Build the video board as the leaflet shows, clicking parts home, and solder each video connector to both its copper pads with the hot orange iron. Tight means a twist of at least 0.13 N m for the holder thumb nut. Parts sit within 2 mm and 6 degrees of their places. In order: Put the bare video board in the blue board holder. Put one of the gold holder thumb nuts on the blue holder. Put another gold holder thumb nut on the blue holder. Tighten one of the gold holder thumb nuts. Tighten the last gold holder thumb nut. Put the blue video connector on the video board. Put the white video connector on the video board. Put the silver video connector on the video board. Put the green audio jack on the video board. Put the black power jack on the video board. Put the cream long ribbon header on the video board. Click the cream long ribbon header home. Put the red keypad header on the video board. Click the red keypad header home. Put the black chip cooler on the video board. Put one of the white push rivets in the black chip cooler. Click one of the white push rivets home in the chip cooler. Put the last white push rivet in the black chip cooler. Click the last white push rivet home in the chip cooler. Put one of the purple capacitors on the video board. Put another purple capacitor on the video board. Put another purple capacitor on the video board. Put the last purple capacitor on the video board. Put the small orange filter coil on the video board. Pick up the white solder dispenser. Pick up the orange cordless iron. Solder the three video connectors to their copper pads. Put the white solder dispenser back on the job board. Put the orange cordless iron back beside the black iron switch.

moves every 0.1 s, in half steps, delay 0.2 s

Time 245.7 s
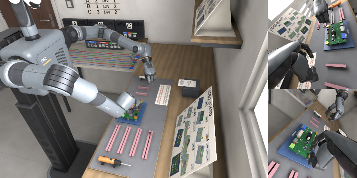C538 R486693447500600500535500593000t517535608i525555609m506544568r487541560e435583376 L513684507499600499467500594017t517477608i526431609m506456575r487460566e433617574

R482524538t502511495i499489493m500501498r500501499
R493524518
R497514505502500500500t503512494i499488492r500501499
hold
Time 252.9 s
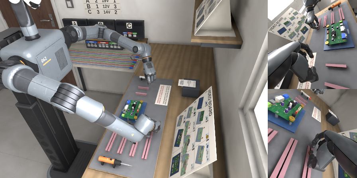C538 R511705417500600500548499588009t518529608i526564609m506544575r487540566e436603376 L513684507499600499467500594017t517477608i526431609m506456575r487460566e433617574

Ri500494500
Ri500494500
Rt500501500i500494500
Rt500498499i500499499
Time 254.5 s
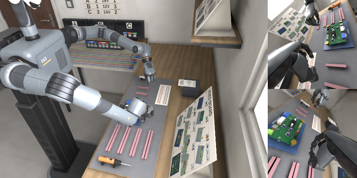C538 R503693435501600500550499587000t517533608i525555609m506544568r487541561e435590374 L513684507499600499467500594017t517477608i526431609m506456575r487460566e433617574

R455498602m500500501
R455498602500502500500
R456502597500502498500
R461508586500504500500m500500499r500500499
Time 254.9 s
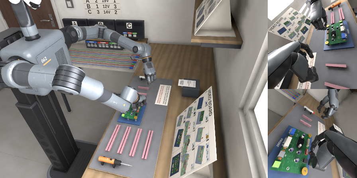C538 R493693457500600500552500586000t517533608i525555609m506544570r487541562e439588382 L513684507499600499467500594017t517477608i526431609m506456575r487460566e433617574

R471514564
R482522538m500500498r500500498
R493522516
R497514505
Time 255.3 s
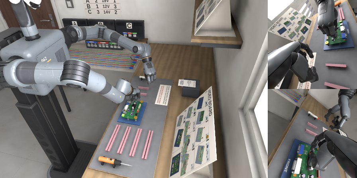C538 R486695474500600500553500585000t517533608i525555609m506544569r487541561e442589393 L513684507499600499467500594017t517477608i526431609m506456575r487460566e433617575

R502502500502500498500
R500500500
hold
hold
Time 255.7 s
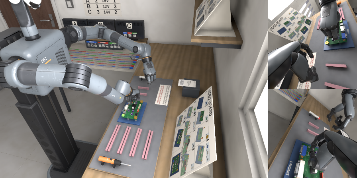C538 R485698475500600500553500585000t517533608i525555609m506544568r487541560e442592393 L513684507499600499467500594017t517477608i526431609m506456575r487460566e433617575

R500502502497500505500
R500504502496500509500
R500504502496500509500
R500504500
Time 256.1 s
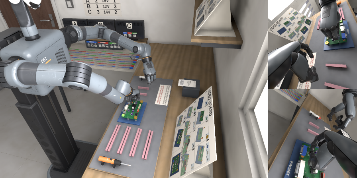C538 R485698475498600499553502585000t517533608i525555609m506544568r487541560e442592395 L513684507499600499467500594017t517477608i526431609m506456575r487460566e433617574

R500506500
R500506498
R500506500
R500508500
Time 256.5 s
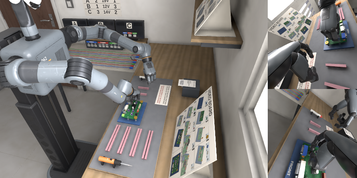C538 R485699475495600498553505585000t517533608i525555609m506544568r487541560e443590398 L513684507499600499467500594017t517477608i526431609m506456575r487460566e433617574

hold
hold
hold
R500508498498510500500m500500501r500500501
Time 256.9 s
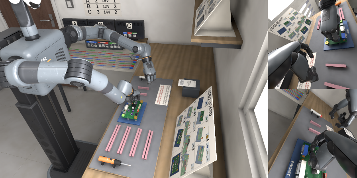C538 R485700476495600498553504585000t517533607i525555609m506544568r487541560e443591399 L512684507499600499467500594017t517477608i526431609m506456575r487460566e433617574

R500514498498518500500
R500518498500512500500
R498522498m500500501r500500501
hold
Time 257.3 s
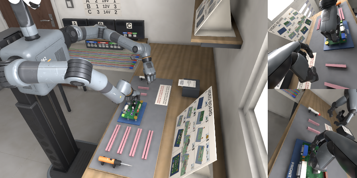C538 R485701475495600498560505580000t517533607i525554608m506544568r487541561e443591399 L512684507499600499467500594017t517477608i526431609m506456575r487460566e433617574

Rm500500501r500500501
R498512498
R498506498
R500498498 L502500500
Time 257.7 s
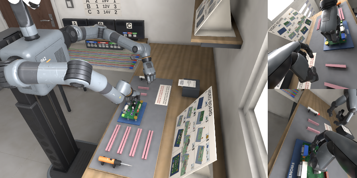C538 R485701476496600498560504580000t517532606i525554607m506544569r487541562e443592398 L512684507499600499467500594017t517477608i526431609m506456575r487460566e433617574

R500494498
R500494498
R500494498i500495498
hold
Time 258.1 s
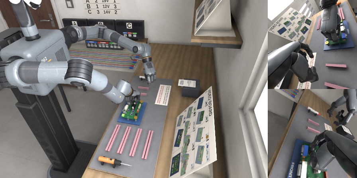C538 R485700475495600498560505580000t517533608i525555609m506544570r487541562e443591398 L513684507499600499467500594017t517477608i526431609m506456575r487460566e433617575

hold
Ri500496498 L499500506496488501500t500501500i500498500
R500494498t500501499i500499499 L497500515494476499500
R500480498t500499500i500501500 L497500527490460500500
R499464496t500498500i500502500 L496500535488446500500
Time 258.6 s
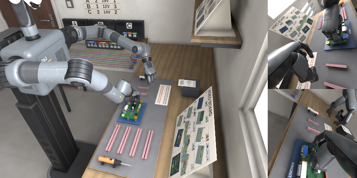C538 R485700475495600498560505580000t517533608i525554610m506544570r487541562e443591398 L513684508499600497461502592018t517477608i526430609m506456575r487460566e432617575

R494442481500498498500t500497500 L495500540486440499500
R486426458499496496500t500501500i500496496 L493500540485438497500
R474454425499492494500t500498500i500503499m500500502r500500502 L491500540484438499500
R469482406499488492500t500493500i501509499m500500503r500499503 L490500536484438499500e431540514
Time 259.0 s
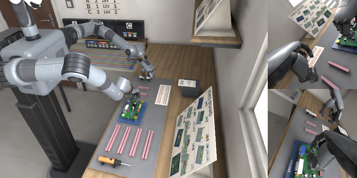C538 R485694473495600498560505580002t517532608i525557611m506544570r487541562e442584396 L512685514501599490433508574018t517477608i526429609m506456575r487460566e424611581

R469496394497488492500t500487500i501515500m500500504r500499503 L496502535484438499500e418584505
R469498394497488492500i501512500r500499503 L497504541486436499500
R468498398497488492500t500495500m500500502 L496504545486436499500
R468496398497488492500r500500501 L492502548486436499500
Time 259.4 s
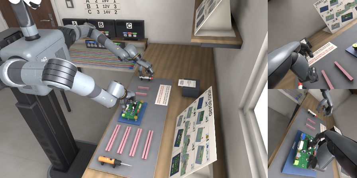C538 R479687452503600496553502585017t517523608i526568609m506544573r487540565e435578377 L511684522510597479406516530018t517477608i526429609m506456575r487460566e410617584

R467496396497488492500 L492502544486436499500
R469498394497488492500 L493504540486436501500
R469498396497488492500 L493504538486436501500
R469498396497490494500 L495504538486436501500
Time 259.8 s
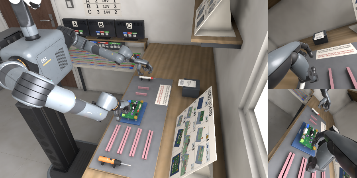C538 R472685430510599494546500589021t517520608i526572609m506544575r487540567e422578358 L510684531522594474403518483018t517477608i526429609m506456575r487460566e394638577

R469496396497490492500 L492506536484436501500
R469494398497488492500 L492504536486438501500e493550440
R469496398497488492500 L492504534486438501500e502544443
R471496397497490492500 L493504532486436501500e512542441
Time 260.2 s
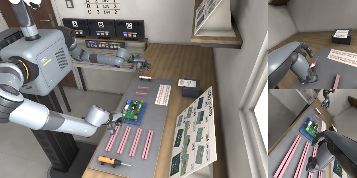C538 R466684407517598493538500592021t517520608i526572609m506544575r487540567e404578345 L509684539533591476421513440018t517477608i526429609m506456575r487460566e387653564

R470496402497488492500e416514474 L494508525486438501500e522540439
R473498407497488492500e421520480 L497510519486440501500e528534442
R478518423497492496500e449522487 L495522519488454502500
R487532450498496498500 L496534521494474503500
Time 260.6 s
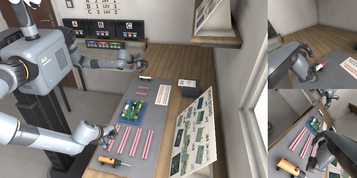C538 R460683386525597493529499596021t517520608i526572609m506544575r487540567e385580338 L508685546543589483456505410018t517477608i526429609m506456575r487460566e389662552

R496538476 L497542519498488502500
R501534494 L500540510
R500522502 L500524502
R500508500500500498500 L500508498
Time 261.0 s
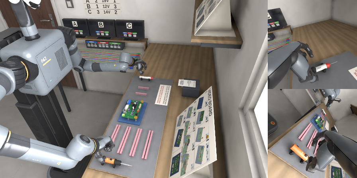C538 R458690376526596493527500596021t517520608i526572609m506544575r487540567e379584336 L508692550545588488473500404018t517477608i526429609m506456575r487460566e391665546

R498500498 L499500496
hold
hold
hold
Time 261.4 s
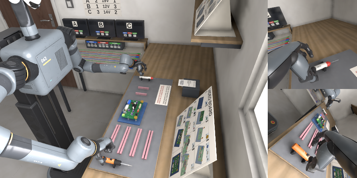C538 R458691376527596493527500596021t517520608i526572609m506544575r487540567e379586336 L508694550545588488473501404018t517477608i526429609m506456575r487460566e391665545

Lt500501501i500499502m500500501
Lt500506507i500492509m500499511
Lt499518515i502479515m500485534
Lt500527513i502472511m500463545
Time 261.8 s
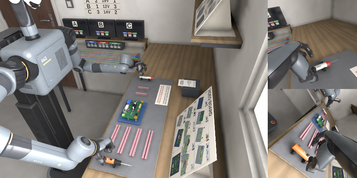C538 R458691376527596493527500596021t517520608i526572609m506544575r487540567e379586336 L508694550545588488473500404019t517478608i526429610m506456575r487460566e391665545

Lt500527506i502478504m500443535
Lm500457515
Li501494499m500474501
Lt500503499m500489499
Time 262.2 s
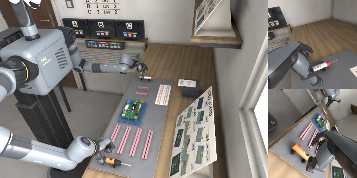C538 R458691376527596493527500596021t517520608i526572609m506544575r487540567e379586336 L508694550545588488473500404088t517508623i529398624m506411625r487460566e391665545

hold
Lm500497500
Rt500498504i500504506m500500506
Rt500489512i501515514m500503523
Rt500476514i502527513m500525542
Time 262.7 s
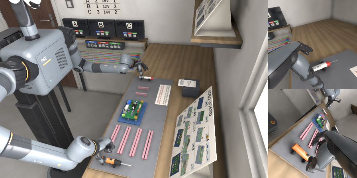C538 R458691376527596493527500596021t517520608i526572609m506544575r487540567e379586336 L508694550545588488473500404096t516513622i529394623m506394625r487460566e391665545

Rt500472509i502524507m500558541
Rm500558524
Rm500533505
Rt500496499i500504499m500514499
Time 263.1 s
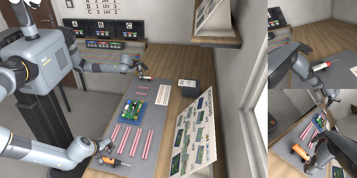C538 R458691376527596493527500596057t517503622i528595624m506557611r487540567e379586336 L508694550545588488473500404096t516513622i529394623m506393625r487460566e391665545

hold
hold
Rm500501500
Rt500510502i500496501m500496500 Lt500490502i499508501m500504500
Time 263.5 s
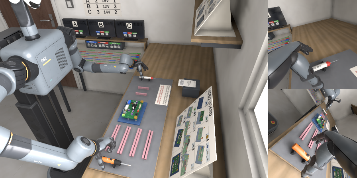C538 R458691376527596493527500596096t517488622i529605624m506605625r487540567e379586336 L508694550545588488473500404096t516513622i529394623m506393625r487460566e391665545

R500504500t500515502i499491502m500490500 L502504500t500484502i499513501m500509500
R498510500t500516501i499489501m500488500 L506506497t500484501i499514501m500512500
R498512498t500511500i499488500m500488500 L505508495t500488500i499512500m500512500
R498512498t500510500i499490500m500488500 L506508497t500489500i499512500m500512500
R498510500t500512500i499489500m500488500 L504510497500502500500t500487500i499511500m500512500
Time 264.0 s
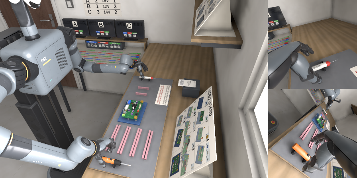C538 R457692376527596493527500596080t517502624i528597625m506598625r487540567e379587336 L509694550545588488473500404078t517498624i528407625m506402625r487460566e391665545

R498510500i499489500m500488500 L502510498t500484500i499512500m500512500
R500510500i499489500m500488500 L502510500i499512500m500512500
R500510500i499489500m500489500 L502510500t500498500i500505500m500512500
R500512500t500502500i500495500m500495500 L500510500t500499500i500504500m500505500
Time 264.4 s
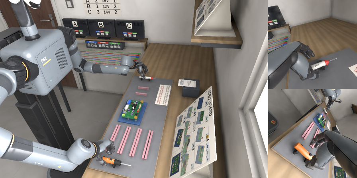C538 R457695376527596493527500596052t517515624i527583625m506583625r487540567e380588336 L509696549545588487472500404047t517483624i526421625m506417625r487460566e392665544

R498512500t500503500i500496500m500497500 L498510500t500499500i500502500m500505500
R498510500t500504500 L500510500t501496499i500504499m500501499
R500510500t500501500 L500510500t501500500i500501500m500501500
R500512500t500506499i500496499m500496499r500500499 L500510500t500497500i500502500m500502500
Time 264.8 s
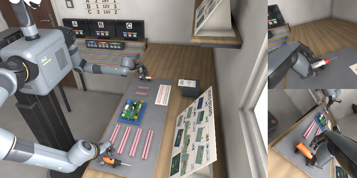C538 R457697376527596493527500596039t517518624i526574625m506573625r487540567e380590336 L509699549545588487472500404034t517478624i526429625m506427625r487460566e392665544

R500512500t500502500i500500499m500499500r500500501 L500510500t500492498i500504499m500505499r500500498
R500510500i500501500r500500501 L500510500t499500500i500499500m500501500r500500501
R500508500 L500508500r500500501
Rm500501500
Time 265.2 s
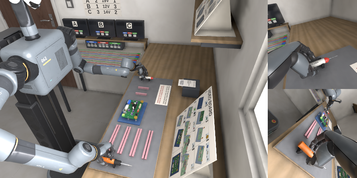C538 R457699376527596493527500596032t517522623i526570624m506571624r487540566e381592335 L510701549545588487472500404029t517476623i526431625m506430625r487460566e391666543

hold
Rt500502500i500499500m500499500 Lt500499500i500501500m500501500
Rt500506500i500495500m500495500 Lt501495500i500505500m500505500
hold
Rt500505500i499495500m500495500 Lt500496500i500505500m500505500
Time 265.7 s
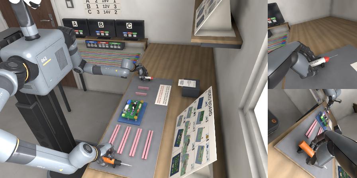C538 R457701376527596493527500596034t517522624i526572625m506572624r487540567e381593335 L510702549545588487472500404030t516476623i526430625m506430625r487460567e391666543

Rt500504500i499495500m500495500 Lt500497500i500505500m500505500
Rt500504500i499495500m500495500 Lt500497500i500505500m500505500
Rt500505500i499494500m500495500 Lt500496500i500503500m500500499
Rt500505498i500497499m500498499r500500499 Lt500496500i500499500m500499500
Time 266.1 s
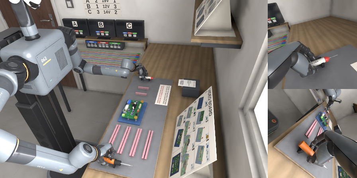C538 R457701376527596493527500596021t517528624i525566625m506565625r487540567e381593335 L510702549545588487472500404019t517471623i525436625m506436625r487460567e391666543

Rt501513496i500495498m500496498r500500497 Lt500499500i500502500m500502500
Rt502521493i499491497m500492496 Lt501492497i499507498m500507498r500500498
Ri499490497m500491496r500500497 Lt502485495i499511497m500510496r500500497
Rt503520493i499489496m500490496r500500497 Lt502481493i499513496m500511495r500500497
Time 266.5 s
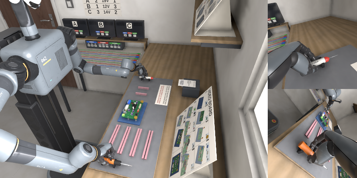C538 R457701376527596493527500596017t517530623i525564625m506563625r487540566e381592335 L510702549545588487472500404015t517468624i525437625m506436625r487460567e391666543

Rr500500497 Li499512496r500500497
Rr500500497 Lm500511496r500500497
Ri499489497r500500497 Lr500500497
Lr500500497
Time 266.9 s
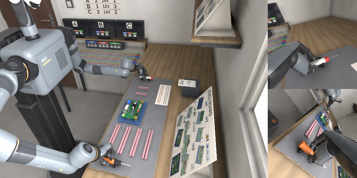C538 R457701376527596493527500596016t517531623i525563624m506563624r487540562e381593335 L510702549545588487472500404012t517466623i525439625m506438625r487460563e391666543

Rr500501497
Lm500511495r500499497
R500490500 L500490498
R500476500r500501499 L500476498e501498508
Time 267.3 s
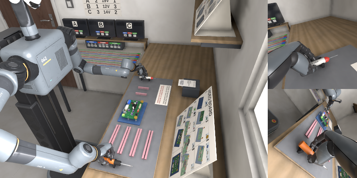C538 R457701376527596493527500596016t517531623i525564625m506563624r487540559e381593335 L510702549545588487472500404012t517466623i525439625m506438625r487460560e391666543

R498456502 L499456496r500499499e506496511
R497438509 L501438496e510498508
R500434535507502503500 L506430491502508502500e516496511
R502444567514504508500 L513438479509520503500e520492519
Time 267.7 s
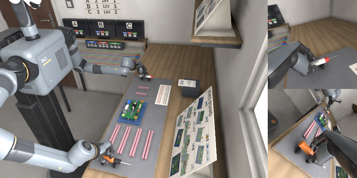C538 R457696376527596493527500596016t517531623i525564625m506562624r487542557e380589336 L510697548545588487472500404012t517467623i525439625m506439625r487458557e392665544

R504462589518504511500 L514454477515534505500e514484532
R504478601523504512500 L515468479522546508500e508474545
R503486605523504512500 L516476477524554510500e507470552
R501488606522506510500 L517478471526556508500e513468550
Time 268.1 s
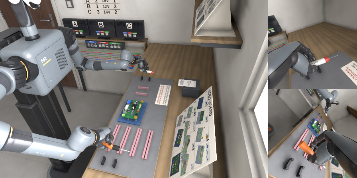C538 R457685386524597498529495596016t517531623i525564625m506562624r487542557e380583336 L511685545543589487463504407012t517467623i525439625m506439625r487458557e395664549

R501488606522506508500 L518478466526556508500e519466547
R499488606522504510500 L520476464524556508500e525462546
R500488602522506510500 L519476460524556508500
R500488602522506510500 L517478460524556510500
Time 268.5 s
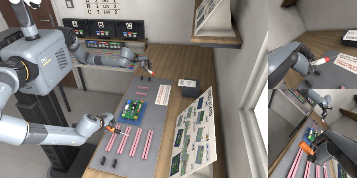C538 R457682409515598514533482593015t517531623i525564625m506562624r487542557e389587338 L514680540532594490429516431012t517467623i525439625m506439625r487458557e398657559

R500488604522506510500 L513480459526556510500
R501488606522506508500 L509482460526556508500
R501488606522506508500 L505484459524556508500
R500488604522506508500 L501484459524556510500e534444532
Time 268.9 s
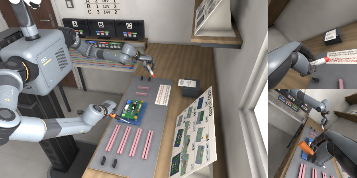C538 R456679435506595531539469587015t517531623i525564625m506562624r487542557e398596340 L518675530521598499405520475012t517467623i525439625m506439625r487458557e405648568

R500490604522506508500 L497486458521556504500e528444530
R501490606522506510500 L492488457518558499500
R500490604522506510500 L486492456516558497500
R502490599520506509500 L482492456513558496500
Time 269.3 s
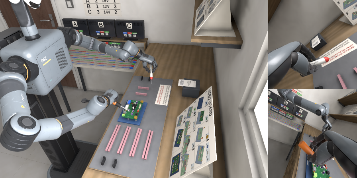C538 R456676459501589545545459579016t517531623i525564625m506562624r487542557e406611346 L518672522518598509403516520012t517467623i525439625m506439625r487458557e412637575

R499496587518504507500 L475494454513560494500
R500502567515504505500 L473496454513560494500
R502514542511504504500 L469498453513560494500
R500524522 L467500451513560494500
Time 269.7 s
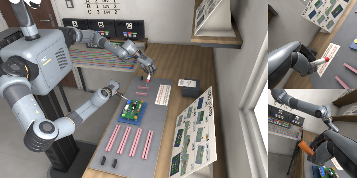C538 R456674481495581558551452571016t517531623i525564625m506562624r487542557e411628356 L514671513526596512422514561012t517467623i525439625m506439625r487458557e414626579

R499522508 L465500449513560496500
L465500451513560496500
L465500453513562496500
R500500500 L468502457513562496500
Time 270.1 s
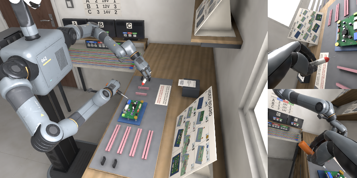C538 R456678487495579562554450568015t517531623i525564625m506562624r487542557e410636361 L508671502535593508457508590012t517467623i525439625m506439625r487458557e419614582

L473504464509552496500
L477510472508540497500
L482518481506524499500
L489526486502510500500
